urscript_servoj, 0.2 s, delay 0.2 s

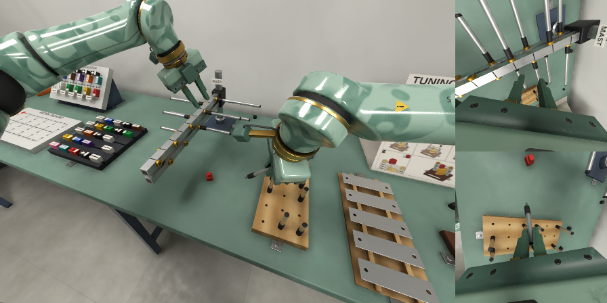R joints 121 19 -94 115 -126 93 -40, 487 4 136, 34 15 -93, 87 32 37, 9. L joints 121 48 -90 86 -106 93 -112, 634 237 206, 29 -28 -91, 77 -50 40, 28. Torso joints 193. Base. Head 17 43. Camera 213 25 430, 70 22 -68, 29 -96 0
servoj([2.1093, 0.3327, -1.6440, 2.0026, -2.1912, 1.6294, -0.7055]) # right
rq_move(234) # right
servoj([2.1056, 0.8355, -1.5643, 1.5095, -1.8585, 1.6303, -1.9617]) # left
rq_move(190) # left
set_torso([0.193])
set_base([0.000, 0.000, 0.0000])
set_head([0.2990, 0.7502])

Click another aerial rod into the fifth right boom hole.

servoj([1.9097, 0.3682, -1.5282, 1.9477, -2.2715, 1.3626, -0.6128]) # right
rq_move(254) # right
servoj([2.1381, 0.7002, -1.6161, 1.4388, -1.9399, 1.6457, -1.9856]) # left
set_base([0.000, 0.000, -0.0001])
